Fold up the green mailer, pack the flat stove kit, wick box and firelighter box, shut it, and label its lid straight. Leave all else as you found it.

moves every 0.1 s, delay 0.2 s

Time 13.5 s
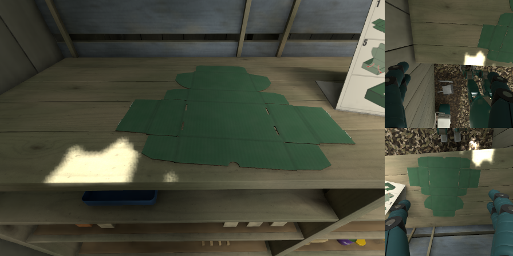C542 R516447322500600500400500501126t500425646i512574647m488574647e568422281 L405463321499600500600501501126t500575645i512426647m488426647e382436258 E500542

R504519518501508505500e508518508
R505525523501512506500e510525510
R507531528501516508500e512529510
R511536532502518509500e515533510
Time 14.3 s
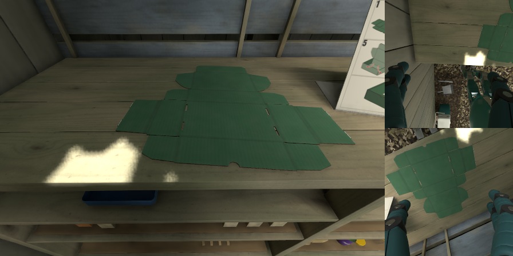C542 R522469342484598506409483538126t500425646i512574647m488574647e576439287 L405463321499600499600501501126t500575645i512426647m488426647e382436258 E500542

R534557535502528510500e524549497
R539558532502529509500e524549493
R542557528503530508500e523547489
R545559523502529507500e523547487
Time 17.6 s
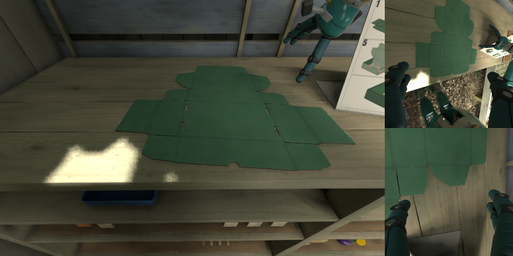C542 R577539369485590542506459591126t500425646i512574647m488574647e603495272 L453481342560579512580439498126t500575645i512426647m488426647e387452269 E500542

L543504519496488470500e505532506
L537500521495486469500e505532504
L531502524492484469500e506534503
L523504526490481469500e507536501
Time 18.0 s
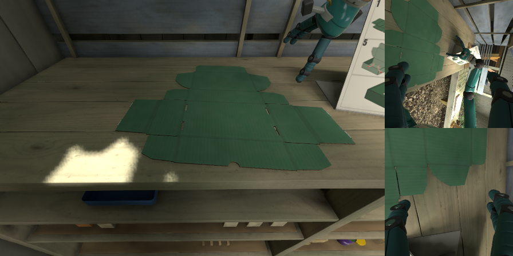C542 R577538369485590542506458591126t500425646i512574647m488574647e603495272 L473482350585549521547413512126t500575645i512426647m488426647e389464272 E500542

L514505529488479469500e507537498
L507506529488478469500e508537496
L501506528490477470500e509538496
L497499526494477473500e510536495
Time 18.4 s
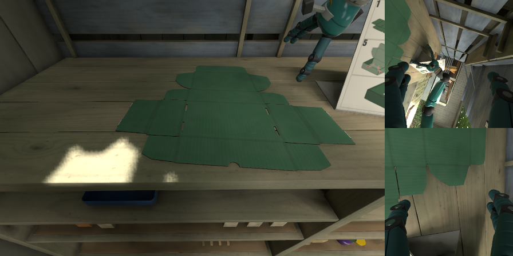C542 R577538369485589542506458591126t500425646i512574647m488574647e603495272 L482483362590513541498406533126t500575645i512426647m488426647e393478273 E500542

L492499524495476477500e512534495
L487508522493475481500
L482520520487475485500e513533492
L478533518480476486500e514530492
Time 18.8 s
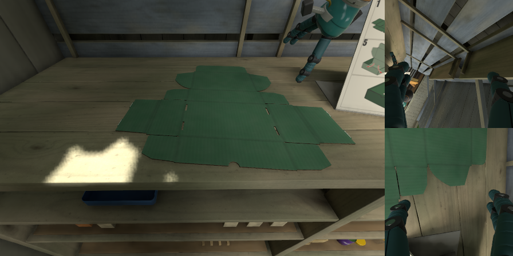C542 R577538369485590542506459591126t500425646i512574647m488574647e603495272 L480483374571488570453418533126t500575645i512426647m488426647e397493271 E500542

L476541518471478481500e515525494
L474544518464479472500e518519498
L475549515459479466500
L479550511458478462500
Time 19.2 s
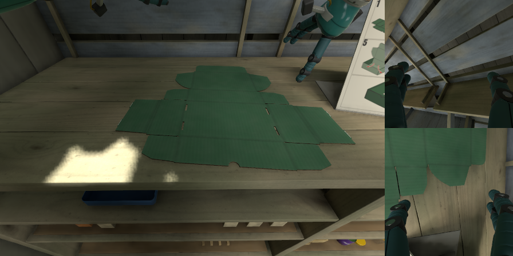C542 R577538369485590542506459591126t500425646i512574647m488574647e603495272 L470497382541502591423447536126t500575645i512426647m488426647e403505268 E500542

L484543509462477460500e520504509
L488531508469477462500e518497512
L490521507474477466500e516493512
L494517505477478469500e516492512
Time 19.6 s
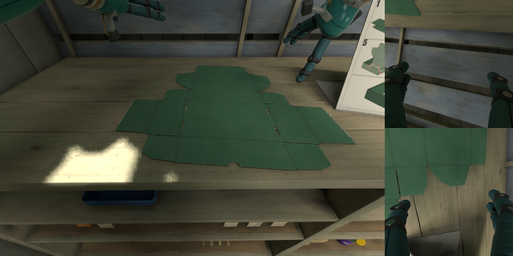C542 R577538369485590542506459591126t500425646i512574647m488574647e603495272 L461517387522538590403517517126t500575645i512426647m488426647e411510270 E500542

R500501500 L496519502478478471500e515492511
L499517500479478473500e515493511
L501514497480478475500e514492510
L503515495480479477500e513493509
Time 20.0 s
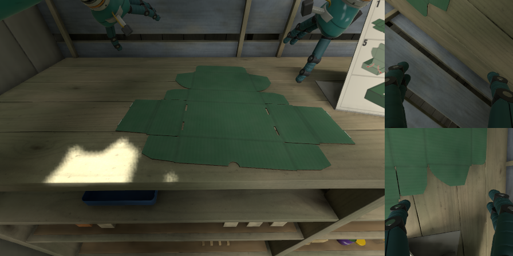C542 R577538369485590542506459591126t500425646i512574647m488574647e603495272 L458526388516559579422557474126t500575645i512426647m488426647e417507275 E500542

L505512494482480478500e513492508
L506513492482481480500e512494507
L507509492484483483500e511493506
L508511491485484485500e510494506
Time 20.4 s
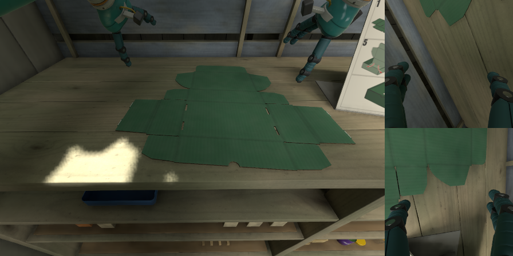C542 R577538369485590542506459591126t500425646i512574647m488574647e603495272 L459533385516574566458566437126t500575645i512426647m488426647e423504278 E500542

L508506492486485487500e509494505
L507507491487487489500e508495504
L507506492489489491500
L506503493491490492500
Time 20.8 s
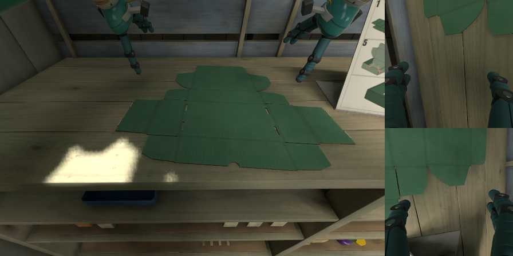C542 R577538369485590542506459591126t500425646i512574647m488574647e603495272 L463537381520583553489555417126t500575645i512426647m488426647e428501281 E500542

L505504493491492493500
L505503495493494495500
L503501497495495497500
L502501498497497498500
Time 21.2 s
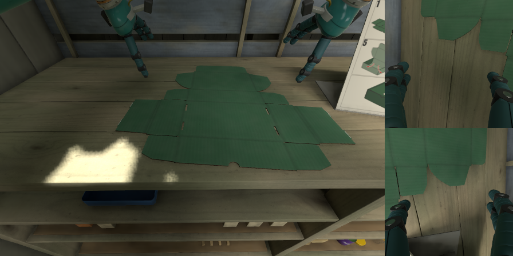C542 R577538369485590542506459591126t500425646i512574647m488574647e603495272 L465539378523587544507543410126t500575645i512426647m488426647e431500282 E500542

hold
hold
hold
R505513498 L500515498
R509525496 L500531497
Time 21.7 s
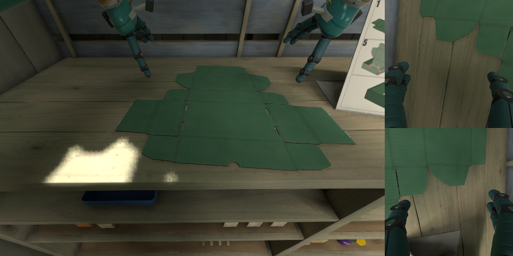C542 R577538369485590542506459591126t500425646i512574647m488574647e603495272 L466539377523588541511540409126t500575645i512426647m488426647e432499283 E500542

R509533495499500500500 L500537497500499500500
R506529497 L501530498
R503525496 L499523493
R500519494 L497515488
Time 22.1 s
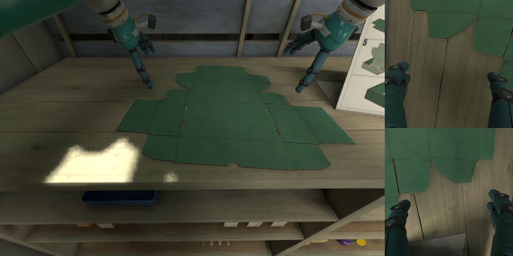C542 R580547367485590541506459591126t500425646i512574647m488574647e603499270 L466549376523588541511540409126t500575645i512426647m488426647e433503281 E500542

R495511488 L491506481e480517485
R490504481500500501500 L485504473
R485503476 L481504470
R482504475500500501500 L480504470t500503499
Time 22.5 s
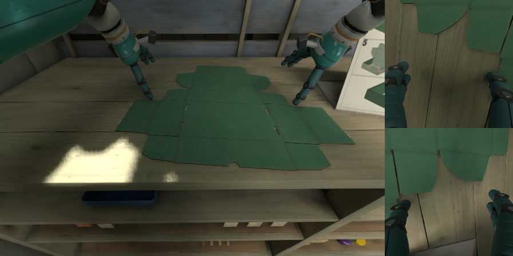C542 R580555365485590542506459591126t500426646i512574647m488574647e604503267 L465555372523588542512540409126t500573646i512426647m488426647e429509276 E500542

R480503476500500502500t500497499 L479504471t500504498
R479504475 L479504470500501501500t500505498
R479504475500501502500t500495498 L479504470
R479504475500501503500 L479504470t500506498
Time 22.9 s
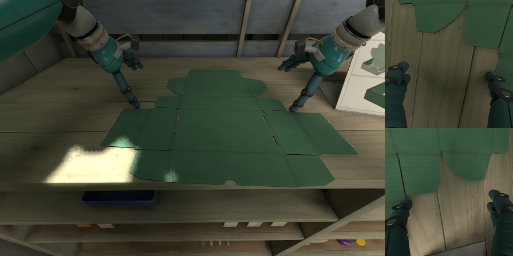C542 R573555355483590541507459591126t500428647i512574647m488574647e608507261 L457555360523588542512540409126t500572647i512426647m488426647e418518267 E500542

R479503475t500495498 L480504471
R479503476501500502500t500494498 L480504470t500505498
R479503476501500502500 L479504470t500505498
R479504475501500502500t500495498 L479504470
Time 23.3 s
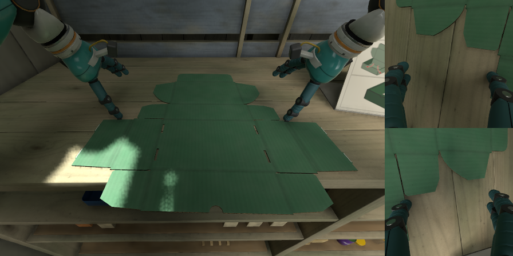C542 R564555345481589541508460591126t500427646i512574647m488574647e610510256 L449555347523588541512540409126t500574646i512426647m488426647e408523257 E500542

R480504476501500502500 L480504472t500505498
R483504479500501502500t500497498 L483504476t500504498
R489504487 L489504485
R495503495501500501500t500498498
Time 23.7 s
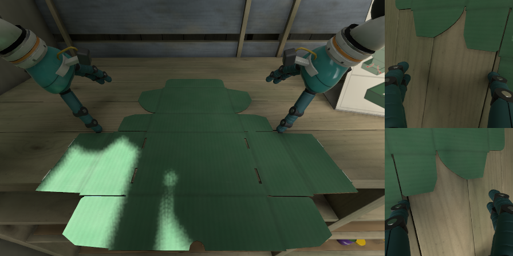C542 R556555335479589541509460591126t500424646i512574647m488574647e611514251 L441555335523588541512539409126t500576646i512426647m488426647e400525246 E500542

R498503499
L499504499t500503498
R499501500 L499502499t500497499i500504500m500504500
R499491505t500499500 L500492499t500488500i500512500m500512500
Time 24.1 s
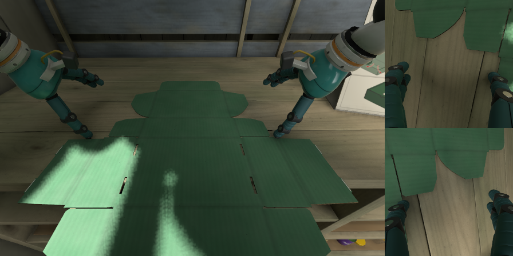C542 R553555332477588541510460591126t500424644i512574647m488574647e611515250 L438555332523588541512539409126t500576645i512426647m488426647e398526242 E500542

R500481511501501502500 L503482498501502499500t500486501i500512500m500512500
R502482514501502507500t500501501 L513482490500504495500t500488501i500510500m500510500
R505493512500502511500t500502501 L524493478498506492500t500496502i500502501m500502501
R506501511500502515500t500502501 L533501468498509490500t500504500i500502500m500502500
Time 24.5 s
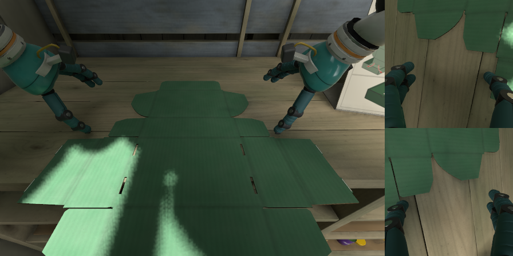C542 R553551334477588541510460591126t500422644i512574647m488574647e611513252 L439551331524588541511540409112t500566645i512437647m488437647e397525243 E500542

R506503512501502517500 L537503464498510488500t500501499i500502499m500502499
R506504512500503518500 L538505462497511486500t500498499
R507503513500503518500 L538505462497511486500t500496500i500499500m500499500
R507503513501503518500 L539505462497511487500t500488501i500508501m500508501
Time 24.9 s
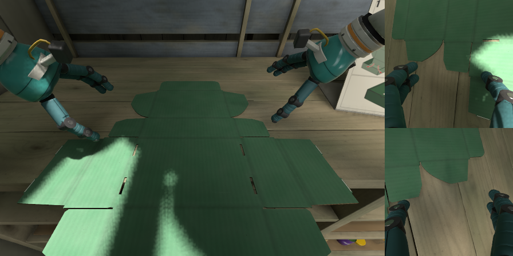C542 R555550339461581542521463590126t500424645i512574647m488574647e611515249 L452550319541584535506536407106t500564646i512441647m488441647e398529236 E500542

R507504513501503519500 L539505462497511487500t500498500i500501500m500501500
R507505512500503519500 L535506465496510488500t500496500i500504500m500504500
R507504513500503518500 L529509471496508489500t500504499i500497499m500497499
R506504512501503518500 L519515483495505493500
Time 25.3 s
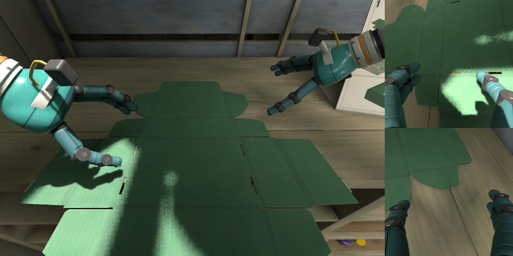C542 R557551345442568545534470589126t500425645i512574647m488574647e609519247 L469552302561575524497532405093t500555646i512445647m488445647e402535227 E500542

R505504512501503518500 L508519494495502497500i500497500m500497500
R506505513500503518500 L502513498501501499500
R506504514500502518500 L499505497508500500500
R506504513500502518500 L499501495514500500500
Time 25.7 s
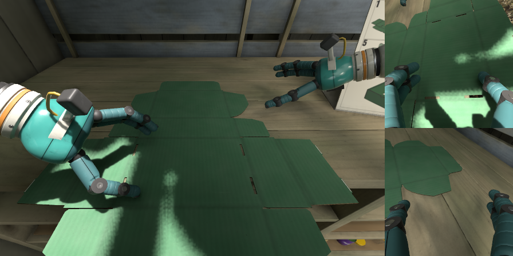C542 R560552350428550548545481587126t500425645i512574647m488574647e604523248 L478557294570570514493526404099t500559645i512443646m488443646e405538222 E500542

R506504512500503518500 L499502494517500501500
R505503511500503515500 L499502494517500501500
R503503509500502512500 L499501496514500500500e503503474
R502502505500501507500 L499500498508500500500
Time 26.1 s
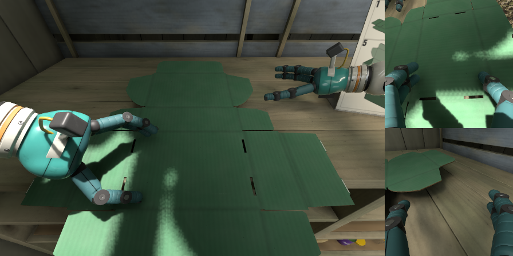C542 R562553356419528551551494586126t500425645i512574647m488574647e596523254 L478558292571566525493542410099t500558645i512442647m488442647e405539213 E500542

R500501502
hold
L500502500501499500500t500501500
hold
